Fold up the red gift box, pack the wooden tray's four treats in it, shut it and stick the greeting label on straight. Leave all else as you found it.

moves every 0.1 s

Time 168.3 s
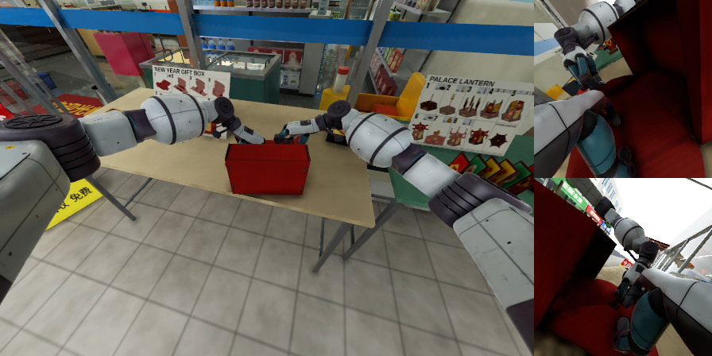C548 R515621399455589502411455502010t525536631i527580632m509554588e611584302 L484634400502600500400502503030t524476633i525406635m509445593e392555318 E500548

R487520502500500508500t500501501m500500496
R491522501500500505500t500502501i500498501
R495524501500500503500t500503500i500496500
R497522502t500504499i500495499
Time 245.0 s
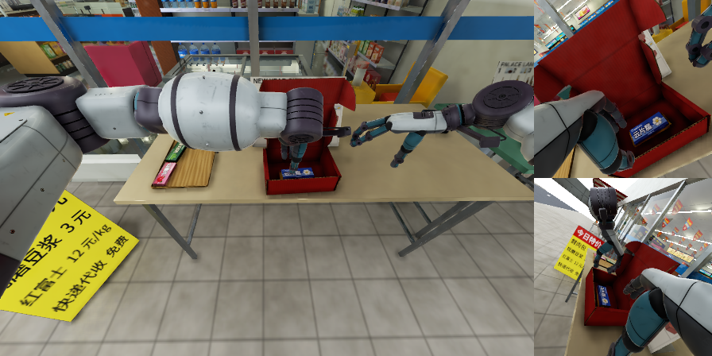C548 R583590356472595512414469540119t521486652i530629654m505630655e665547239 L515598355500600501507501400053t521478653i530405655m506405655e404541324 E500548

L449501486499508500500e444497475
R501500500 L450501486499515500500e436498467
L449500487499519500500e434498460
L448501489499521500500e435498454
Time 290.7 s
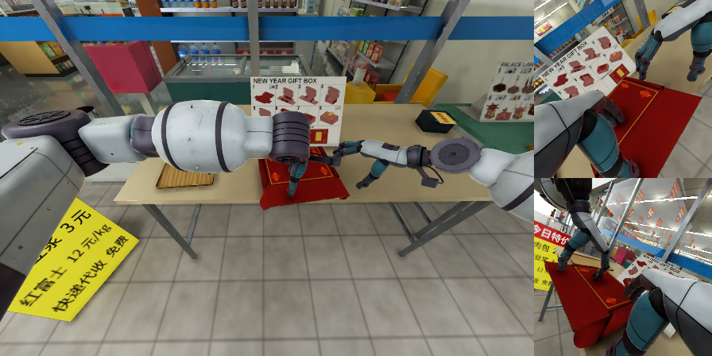C548 R566608353462591518437460566104t521496653i530620655m506620654e666550235 L520607345498600496475495403086t521495653i530389654m506389654e398554320 E500548

R493501501508489499500e498505506 Lm501502501
R493502501508489498500e498508505 Li501501500
R490505500506491498500
R487506501504494499500 Lm500501501
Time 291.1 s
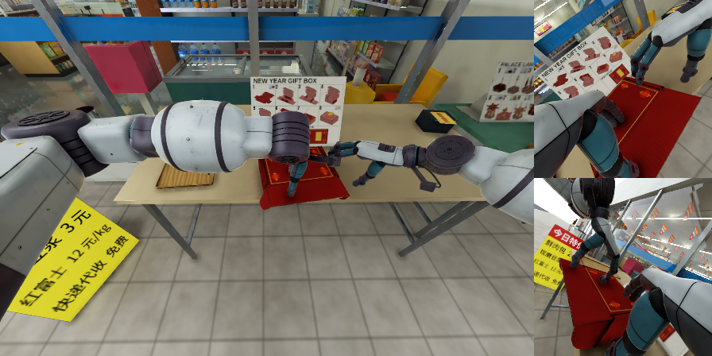C548 R562608353461589523426455549104t521496653i530620655m506620654e665553238 L520607345498600496475495403085t521495653i530389655m507391654e397554320 E500548

R484511499502497500500
R482514499501499500500 Lm500500501
R486515499
R492513499 Li501501500m499500501
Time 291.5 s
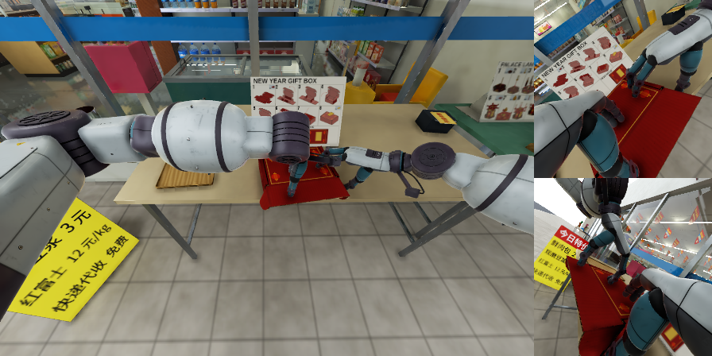C548 R556613353461589524424454546104t521496653i530620655m506620654e664556242 L520607345498600496475495403085t521495653i530389655m507391654e398554320 E500548

R496511499 Lm499499501
R499509500 L500505499t500499500i500502500m499501501
R500506501 L500496500t500498500m500501500
L499485500t500492500i499505500m500503500
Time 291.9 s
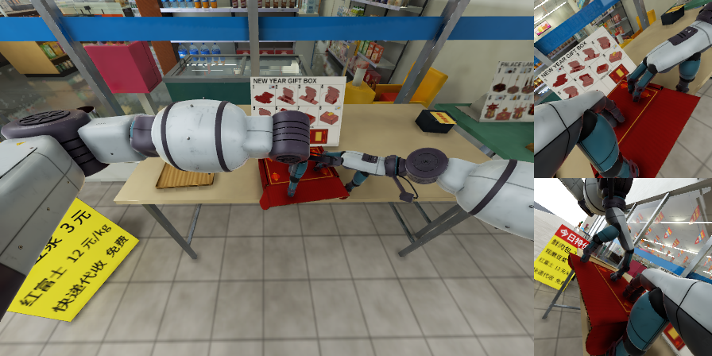C548 R555616353460588525424453546104t521496653i530621655m506621654e663558242 L520606344498600495475495403083t521494653i530391655m506391655e398554320 E500548

L492483501t501483500i500510500m500506499
L484489502t501474498i500517499m500510499e484491494
L479496503499497498500t500502500i500501500m500501500e480495491
Ri500499500 L479497504499494496500t499507500i500498500m500501500
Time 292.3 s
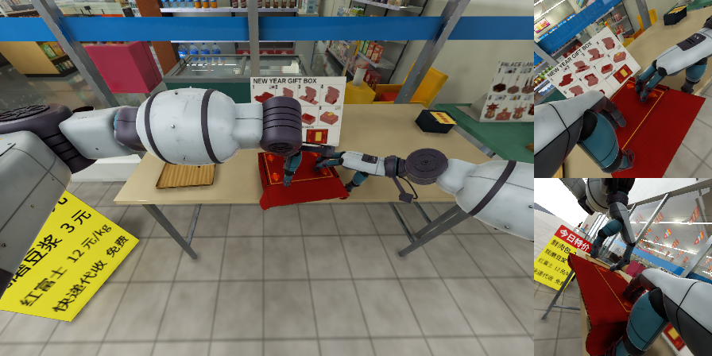C548 R554617353460588525425453546104t521496653i530621655m506621654e663558242 L515601345498600494475493403053t522474653i530404654m506399654e392550318 E500548

L479497503499492494500t499507501i500499501m500503501
Rm499498501 L480497502499491494500t500496500i500507500m500508500
L480498502499490494500t500491500i500510500m500510500
L481498502499490494500t500489500i500510500m500511500
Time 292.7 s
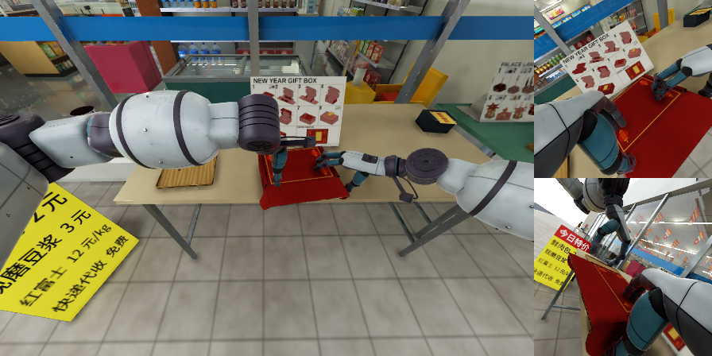C548 R554616352460588525425453546104t521496653i530620654m506621654e663558242 L506600346509599493488494401054t522479653i530406655m506404654e382553313 E500548

L481497503499490494500t500489500i500510500m500511500
L480497503499490494500t500490500i500511500m500511500e480502486
L480498502500491494500t500490500i500511500m500511500e480500485
Rm500498500 L480499501500491494500t500490500i500511500m500511500
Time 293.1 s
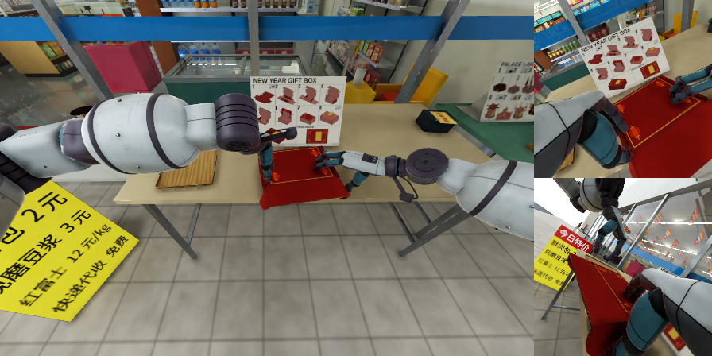C548 R554616352460588525425453546104t521496653i530620654m506621655e663558242 L499598347518598493501493400030t522468654i530418655m506417654e373554306 E500548

L480500500499490494500t500489500i500506500m500507500
L481503498499490494500t500496500i500506500m500505500
L482505496499491494500t500496500m500504500
L483507493499491494500t500491497i500508498m500504499
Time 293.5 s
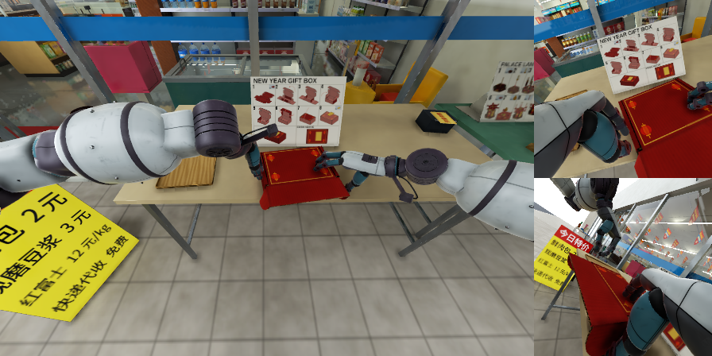C548 R554616352460588525425453546104t521496653i530620654m506621654e663558242 L490599346529596496516491402010t522458654i530428655m506427655e365557299 E500548

L486509491499490494500t500499500i500501500m500501500
Ri500500501 L489512489499490494500t499500500i500499500
L491514490500491494500e490509486
Rm500497501 L493516490500491494500e490509487
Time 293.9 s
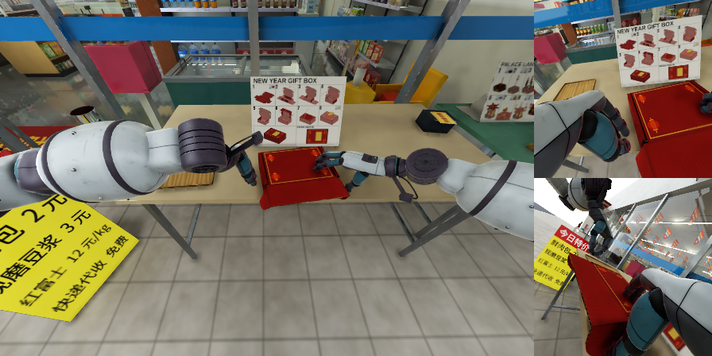C548 R554616352460588525425453546104t521496653i530621655m506621654e663558242 L485603342539592500529488405006t521455653i530429655m506428654e359561292 E500548

Ri500499500 L494517491499490494500
L495518492499490494500
L496519495499491494500
R501503500 L498520497499492495500
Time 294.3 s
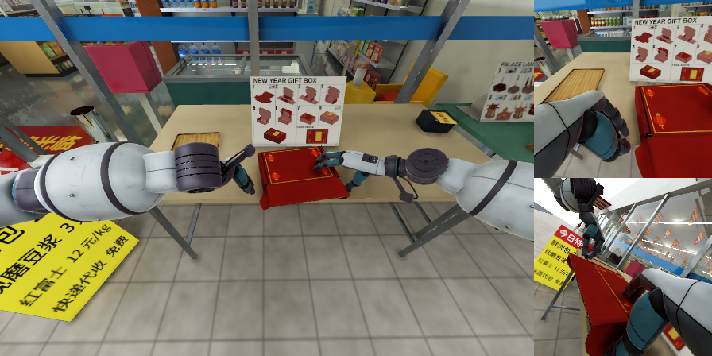C548 R554616353460588525425453546104t521496653i530620655m506621655e663558242 L483611339547588505541484410006t521455653i530429655m506428655e356567287 E500548

L499521499500494497500
Ri500499499 L500522500
Rm500497500 L500516500e499505497
hold
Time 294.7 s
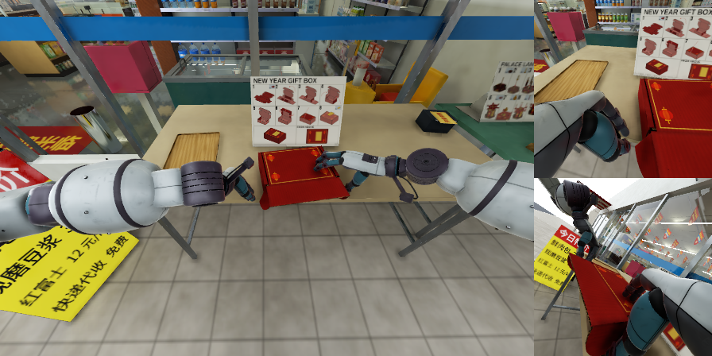C548 R554616352460588525425453546104t521496653i530620654m506621655e663558242 L483619339549587508545483412006t521455653i530429655m506428655e356572285 E500548

L500500501500500500500
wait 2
Ri500500501m500496500
L499500500
hold
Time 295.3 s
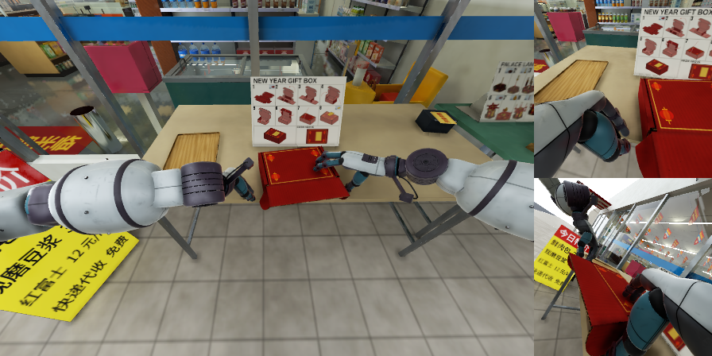C548 R554616352460588525425453546104t521496653i530620655m506621654e663558242 L482619339549587508545483412006t521455653i530429655m506428655e356572285 E500548

hold
hold
R501506500 L508508503499499499500
R501509500 L517515505499498499500
R501509500m500495501 L519514505
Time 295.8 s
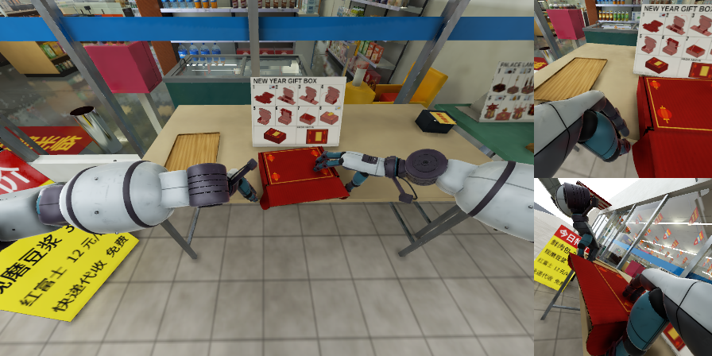C548 R555617353460588526425452546105t521496653i530621655m506622654e663559242 L486622340550586508546481413006t521455653i530429655m506428655e359575287 E500548

L515508504
L511503503
Rm500493501 L509501502
Ri500498500 L508501502e507499507
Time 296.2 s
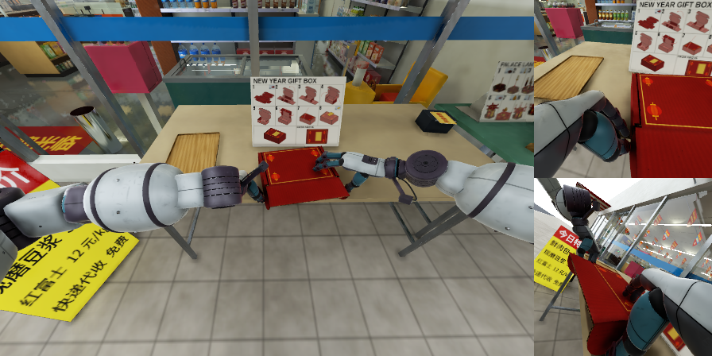C548 R555617353459587526425451545105t521496653i530621655m506622654e663559241 L491624341550586508546481413006t521455653i530429655m506428655e364578291 E500548

Rm501493501 L506501502
Ri500498500m501492501 L506500502
L507501502
Rm501493502 L507501503
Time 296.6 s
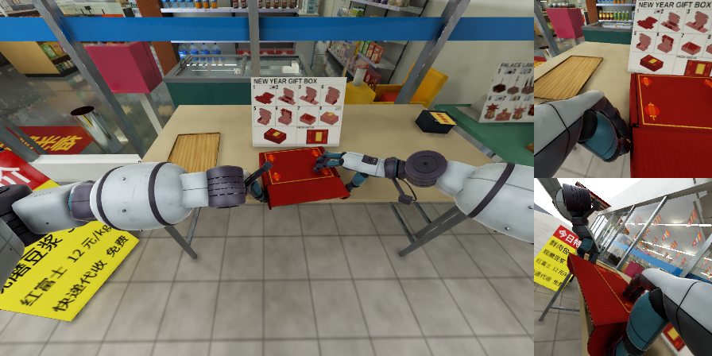C548 R555617353459587526426451546104t521496653i530620654m505621654e663559241 L493624341549587508547482414006t521455653i529429654m506428655e366578292 E500548

Rm501493502 L506501502
hold
L503501501i501499500
L498501500
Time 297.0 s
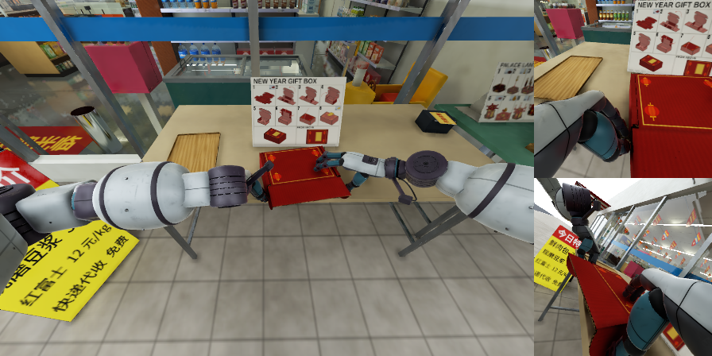C548 R555617353459587527426451546104t521496653i530620654m505621655e663559241 L494624341549587508547482414006t521455653i529429654m506428655e367578293 E500548

L492500499i501499501
Rm501492501 L482495498
Ri500498501 L476490497i500501500
L483492498
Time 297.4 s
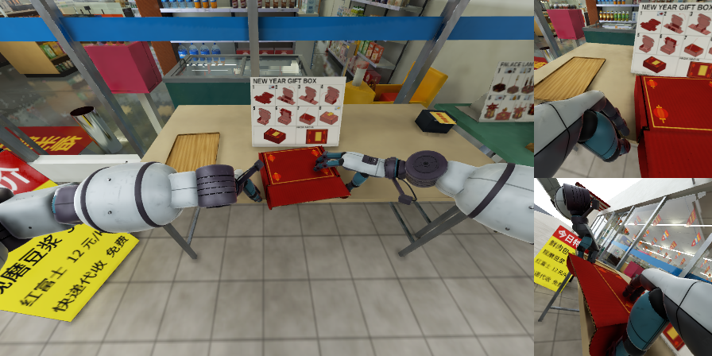C548 R555617353459587527426451545104t521496653i530620654m506621655e663559241 L487622340549587508546482413006t521455653i530428655m506428655e360576288 E500548

L494498500
Rm501492501
hold
hold
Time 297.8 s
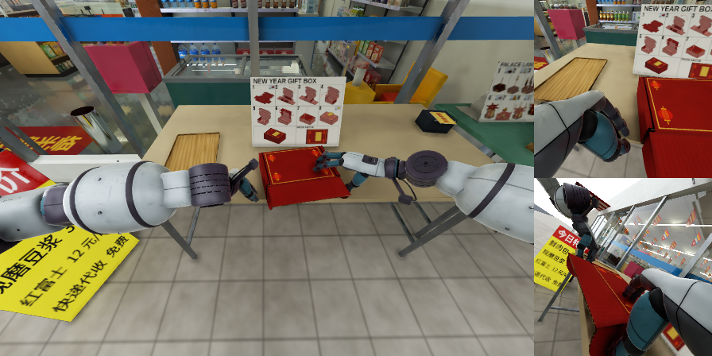C548 R554617353459587527426451546104t521496653i530620655m506621655e663559241 L485621340550586508546482413006t521455653i530429655m506428655e359575286 E500548

Ri500499500m501491501
hold
hold
L499501501
hold
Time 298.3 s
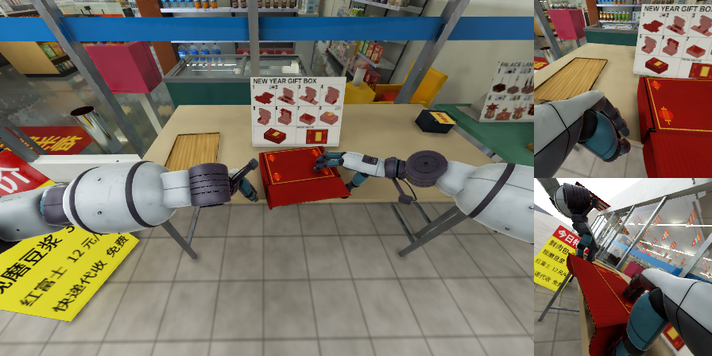C548 R555617353459587527426451546104t521496653i530620655m506621655e663559241 L485621340550586508546482413006t521455653i530429655m506428655e359575286 E500548

hold
hold
L498492501501503500500t500504500i500496500m500497500e495490500
L496484500503507501500t500507500i500493500m500493500
Ri501500500m501490501 L496484499506512502500t501510500i500490500m500490500
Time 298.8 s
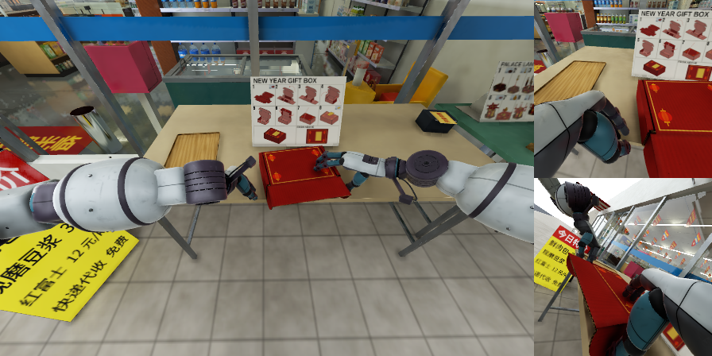C548 R555616353459587527426451546104t521496653i530620655m506621655e663559241 L484618340550587508544483412010t521457653i530427655m506427655e356571286 E500548

L498489499508516502500t501511500i500489500m500489500
L499493500509517502500t500511500i500489500m500489500
Rm501490500 L499493500509517502500t500511500i500489500m500490500
Ri500499500 L501492499509517501500t500511500i500489500m500490500e486488486
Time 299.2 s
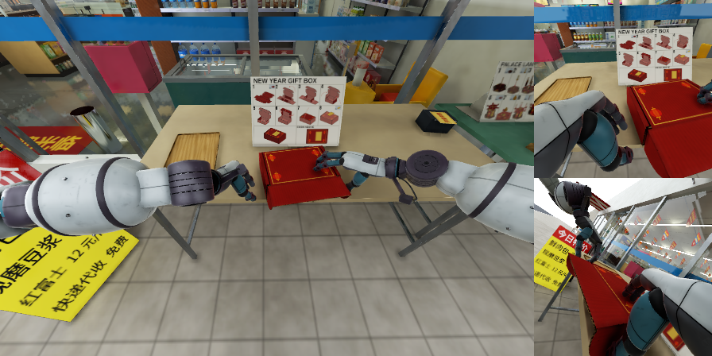C548 R555616353459587527426451546104t521496653i530620655m506621654e663559241 L484613339547588507520497402040t521472653i530412655m506411654e351567280 E500548

L501492499509517501500t500512500i500489500m500489500
L503493498509517502500t500512500i500489500m500489500
L504495497508517502500t500511500i500489500m500489500
Ri499500500 L505495497508517501500t500511500i500489500m500489500
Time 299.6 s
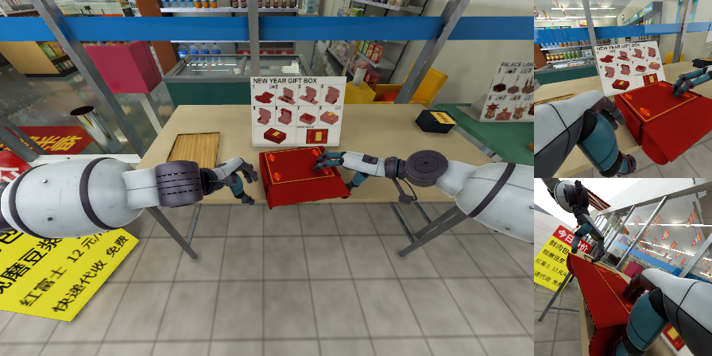C548 R555617353459587526426451546104t521496653i530620655m506621654e663559241 L485610338546589507494511401069t521486653i530397655m506397655e347563276 E500548

L505495498509517501500t500511500i500490500m500489500
Rm501490501 L506496497509517501500t500511500i500490500m500489500e494490494
L507497497508517502500t500511500i500490500m500490500
L507497497508517502500t500508500i500492500m500493500
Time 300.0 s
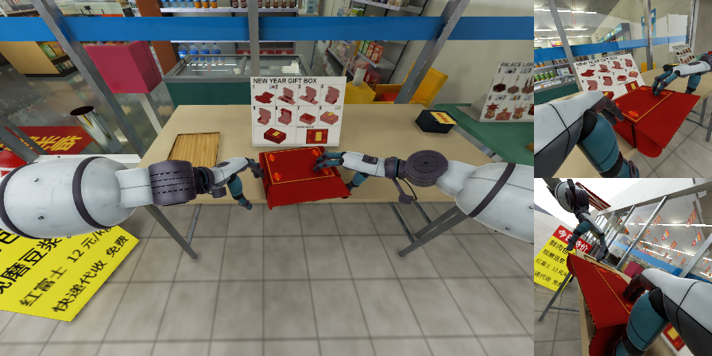C548 R555617353459587526426451546104t521496653i530620654m506621654e663559241 L487608336545589507469523408097t521500653i530384655m506383655e344560274 E500548

L507498498509517502500
L507499498509517501500
Ri500499500 L507499497508517501500
L507498497508516502500
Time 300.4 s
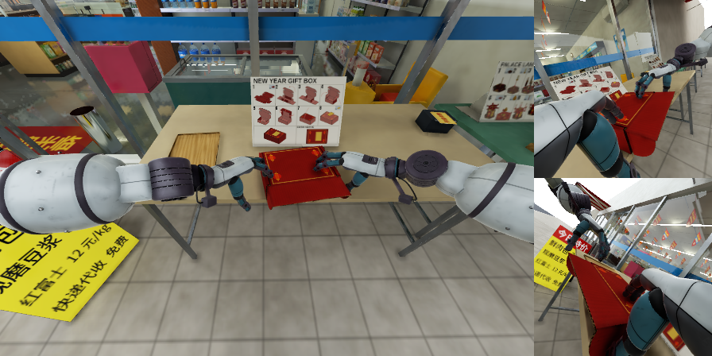C548 R555617353459587526426451546104t521496653i530620654m506621654e663559241 L490607335544589508446533423105t521505653i530379655m506380655e343556274 E500548

Rm502490501 L507498497508516502500e501482507
Rm502489502 L507499497508517502500e503477510
L507499498508517502500e504474512
L508499497508517502500e507471515
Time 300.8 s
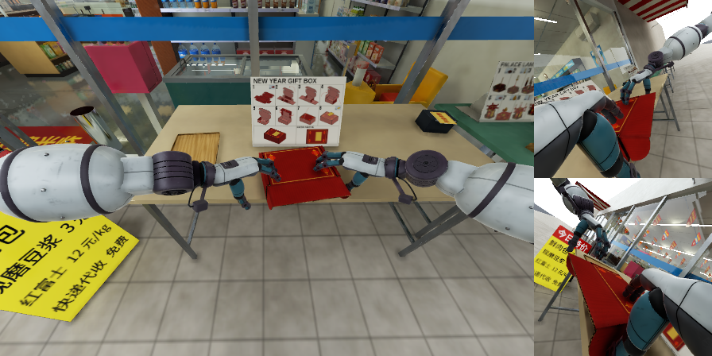C548 R555617353459587527426451546104t521496653i530620654m506621655e663559241 L493607333543590509428540443105t521505653i530379655m506380655e345548278 E500548

L508499497508517502500e510464518
L507500498507515502500e513463519
L506500499506513502500
L506501499505512502500
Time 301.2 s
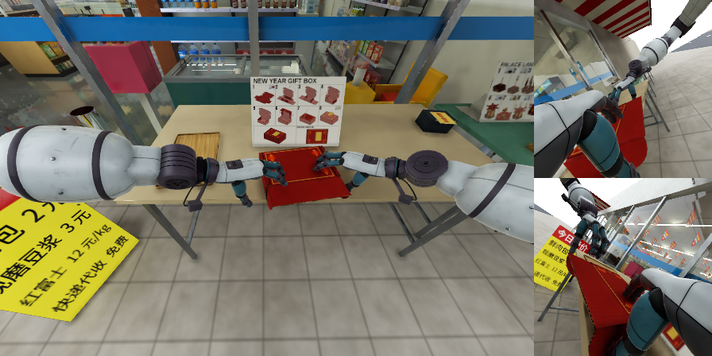C548 R555617353459587527426451546104t521496653i530620654m506620655e663559241 L497606332543590510416544466105t521505653i530379655m506380655e349533285 E500548

Ri501499501 L505501500505511502500
Ri500500501 L505501500505510502500
Rm501490500 L506501500505511502500
L507502500506513503500e539451522
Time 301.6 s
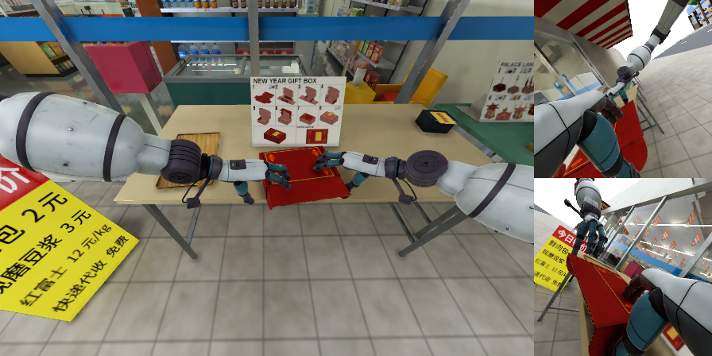C548 R555617353459587527426451546104t521496653i530620655m506620655e663559241 L499606331543590511412544484105t521505653i530379655m506380655e362508294 E500548

L510504500507513503500
R500507499496499496500i500499499 L517513500504508502500
R500506499495499494500 L523518502501503501500
R500506500m501489501 L518517503
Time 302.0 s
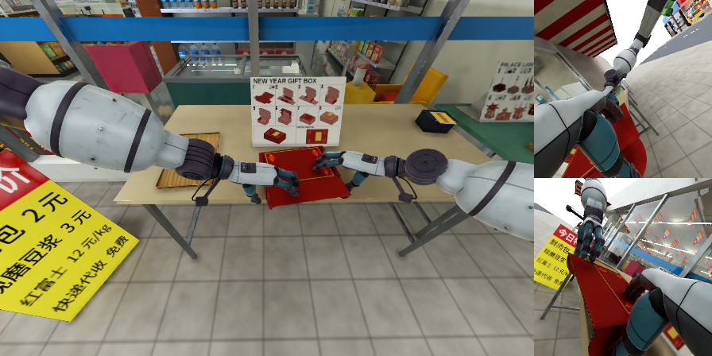C548 R555616353461588525425453546104t521496653i530620654m506621654e663558242 L506611331542590512409542499105t521505653i530379655m506380655e372506303 E500548

R500507499m501489501 L509512503
L504508500504500501500
L502506499509500501500
L500505499510500501500
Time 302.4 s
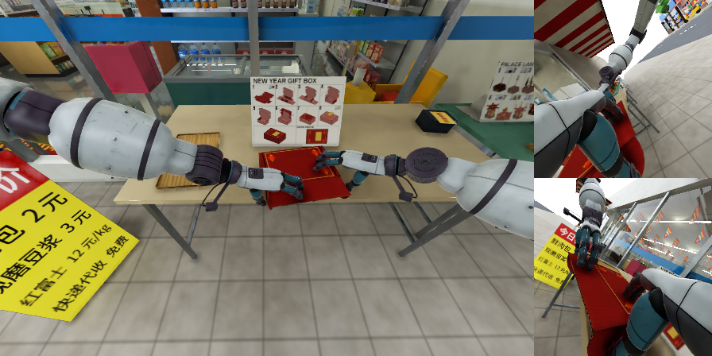C548 R554616353461589525424454546104t521496653i530620654m506621654e663558242 L508614332541590515409541501105t521505653i530379655m506380655e368518303 E500548

L498505500510500502500
Rm501489501 L500505500510500502500
Ri500500501 L500505500509500501500i499502500
hold
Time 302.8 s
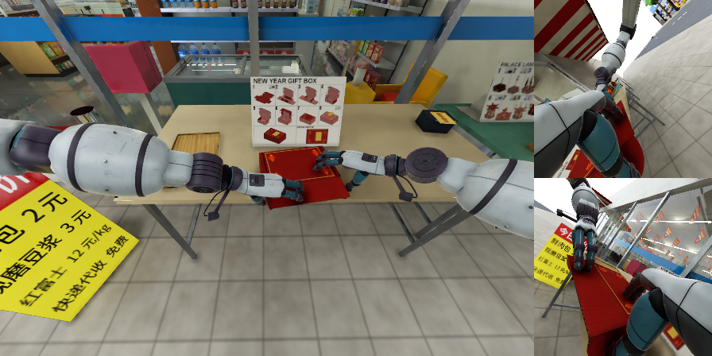C548 R555616353461589525424454546104t521496653i530620654m506621654e663558242 L508616332538587530408538507106t521505653i530378654m506380655e360536298 E500548

L499502501502500500500
Ri501499500 Li500503501
hold
Rm501488501 L501501502i501504501
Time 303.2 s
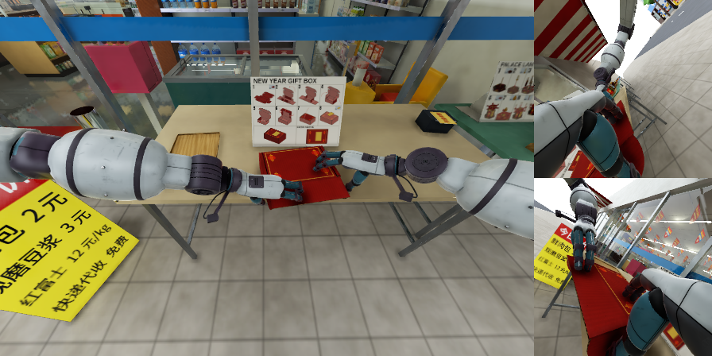C548 R555616353461589525424454546104t521496653i530620655m506621654e663558242 L508616332539587532408538508106t521505653i529378654m506380655e359538297 E500548

R500509499498499499500i500499500 L502501502
R500510499499499500500 L503501502
R501511499500499501500 L503502501i500503500
L503502501i500503500
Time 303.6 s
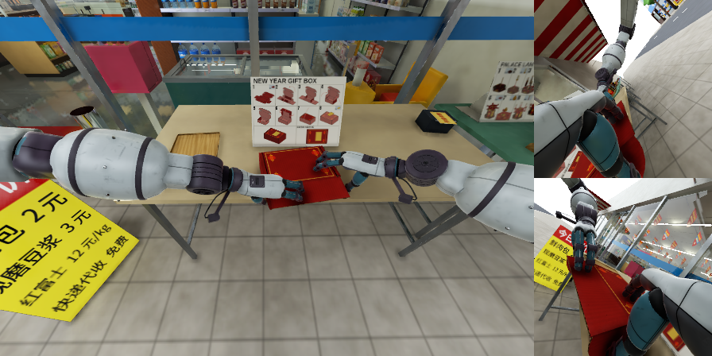C548 R555617353459587526425452546104t521496653i530620655m505620654e663559241 L508616332539587532408538508105t521505653i530380655m506380655e360538297 E500548

R500509500498499499500m501489501
R500509500 L501502502i500501500
hold
Li500500501
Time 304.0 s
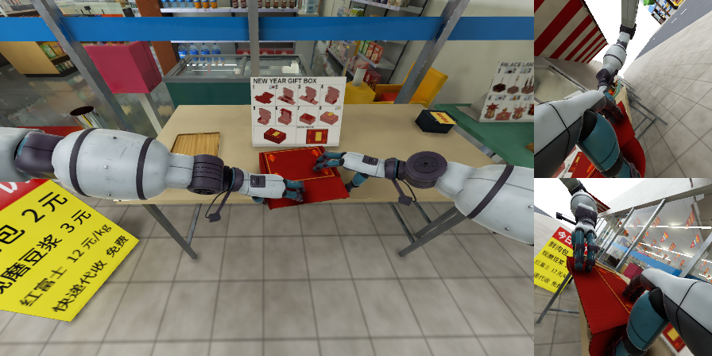C548 R554617353457586527426449545104t521496653i530620655m506620654e663560241 L509616332539586532408539508104t521505653i530381654m506380655e360538297 E500548

Li500500501
R500510499498499499500i499499500 L501503502500500499500i500499500
R500511499499499501500 L501504502500500498500
R500511499499500501500
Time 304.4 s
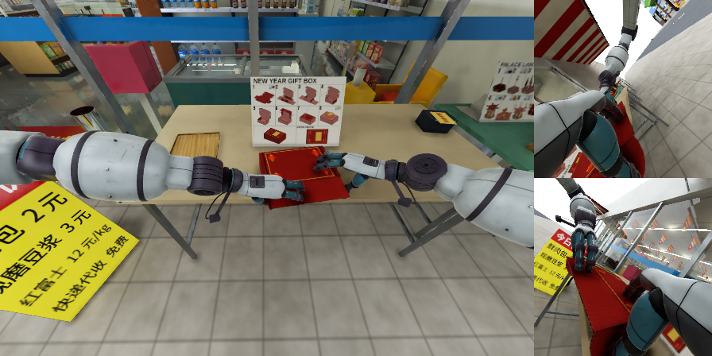C548 R554617353455584529428446544104t521496653i529620654m505620654e663562240 L509617332541585532409541508105t521505653i530379654m506380655e360540297 E500548

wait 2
Ri500499501m502489502
hold
Rm502489501
hold
L500502501500500500500
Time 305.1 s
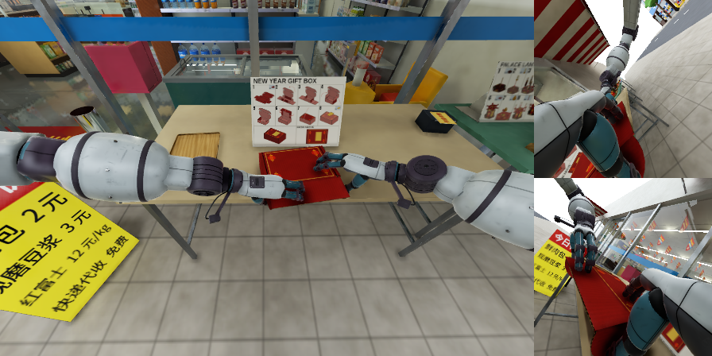C548 R554617353454584529429446544104t521496653i530620655m506620655e663562240 L509617333541585532409541508105t521505653i530379654m506380655e360540297 E500548

L500503502500501498500
L500504502500501497500
Ri501499499m501490500 Li501501501
hold
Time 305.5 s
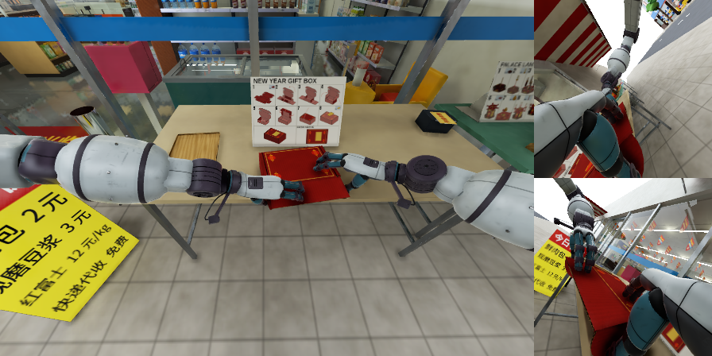C548 R554617353454584529429446544104t521496653i530620655m506620655e663562240 L509617333544584532411544509105t521505653i530379654m506380655e359541296 E500548

hold
hold
R500508499 L501503501
Ri500499501 L501504502500500500500
L501504502i500501500
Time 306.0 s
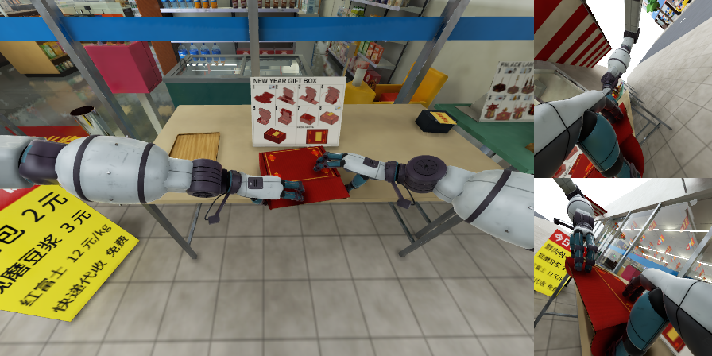C548 R554618353454584529429446544104t521496653i530620654m506620654e663562240 L509617333545584532411544510105t521505653i530379655m506380655e359542296 E500548

Ri499499501 L501504501500501500500
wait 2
Ri500499500 Li501502500
hold
L502503502
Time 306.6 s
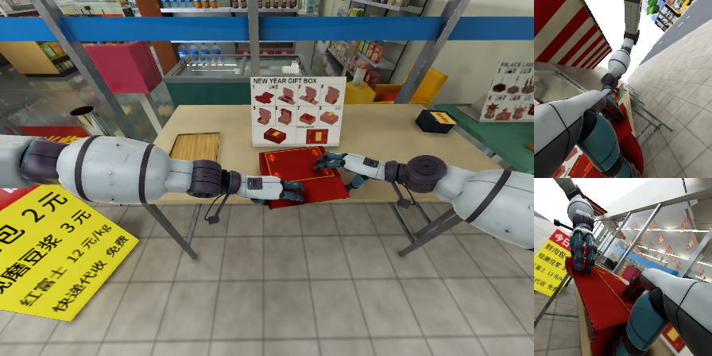C548 R554618353454584529428446544104t521496653i530620655m506620654e663562240 L509618333546583531411545510105t521505653i529379654m506380655e359541296 E500548

hold
Rm501490501 L501502501t500498500i501504500m500501500
Ri500499500 Lt500494501i500505501m500502500
L501501501t500493501i500506501
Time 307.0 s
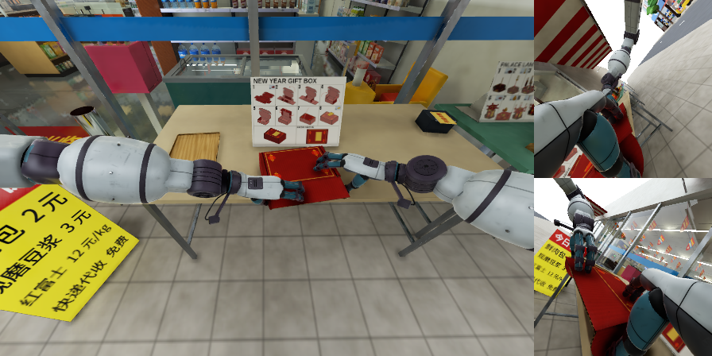C548 R554618353454584529428446544104t521496653i530620655m506620654e663562240 L510618333546583531411545510103t521503653i530379654m506381655e359541297 E500548

Lm500502500
Li500506501
L501501501t500496500
Li500506501m500501500
hold
Lt500498501i500505501
Ri500498500 Li500504501
